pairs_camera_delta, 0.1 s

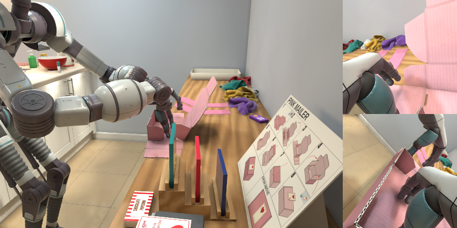R -15 73 1209, 23 92 32, 6 -34 94, 69, tips 20 13 153, 30 103 155, 6 102 154. L -4 -19 1387, 28 94 17, -83 33 -45, 97, tips 20 1 154, 30 -117 155, 6 -117 154. Base. Camera 476, -1 -95 -32

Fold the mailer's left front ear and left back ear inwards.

R: position x=+2 y=+12 z=+3 rotation rx=+1.0 ry=-0.2 rz=+0.1 grip=-3 thumb thumb_x=+2 thumb_y=+3 thumb_z=+0 index index_x=+0 index_y=-1 index_z=+0 middle middle_x=+0 middle_y=+1 middle_z=+0 | L: position x=+2 y=+4 z=-4 rotation rx=-2.0 ry=-1.1 rz=-1.4 grip=-1 thumb thumb_x=+2 thumb_y=+0 thumb_z=+0 middle middle_x=+0 middle_y=+0 middle_z=+0 | base forward=+0 left=+0 turn_left=+0.0
